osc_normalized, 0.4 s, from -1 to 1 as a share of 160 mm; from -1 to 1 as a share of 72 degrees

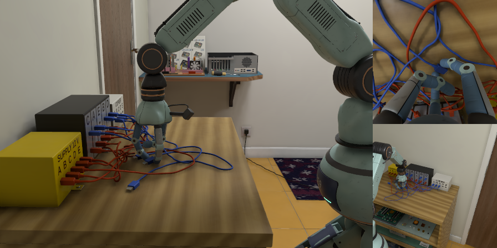R 508 67 836, 0 1 -100, 63 78 1, 31, tips 0 28 102, 18 10 147, -17 11 147. Base. Camera 405 944 1160, 2 -96 -26, -100 -2 -1

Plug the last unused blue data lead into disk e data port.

[0.000, 0.000, 0.000, 0.000, 0.000, -0.002, 0.68, 0.000, 0.000, 0.000, -0.057, -0.030, 0.001, 0.044, -0.039, 0.000, 0.000, 0.000, 0.000]
